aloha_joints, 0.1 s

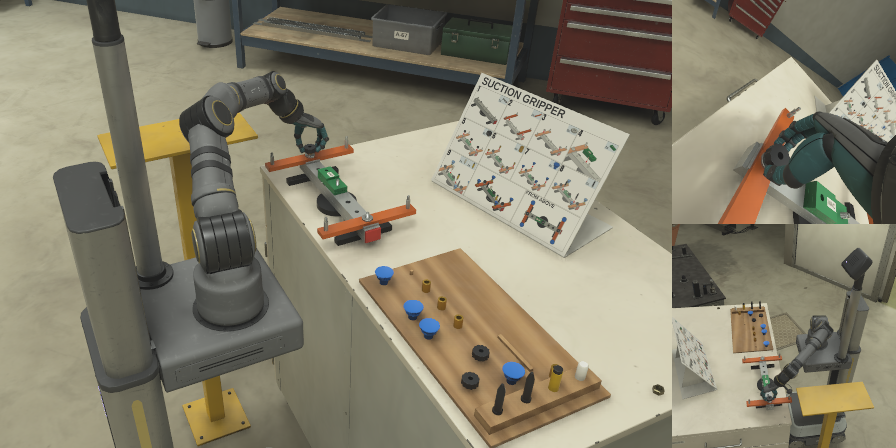R joints -84 55 -46 64 6 53 62, 428 449 984, -1 1 -100, 100 -10 -1, 26, tips 13 19 104, 21 57 105, 6 57 105. Torso joints 577. Base. Camera -215 -1050 1885, 35 74 -57, 90 -43 1
[-1.464, 0.964, -0.809, 1.115, 0.097, 0.927, 1.083, 0.32, 0.013, 0.019, 0.104, 0.021, 0.057, 0.105, 0.006, 0.057, 0.105, 0.577, 0.000, 0.000, 0.000]

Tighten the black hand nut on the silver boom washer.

[-1.454, 1.041, -0.845, 0.989, 0.105, 1.076, 1.224, 0.34, 0.013, 0.019, 0.104, 0.021, 0.059, 0.105, 0.006, 0.060, 0.105, 0.577, 0.000, 0.000, 0.000]
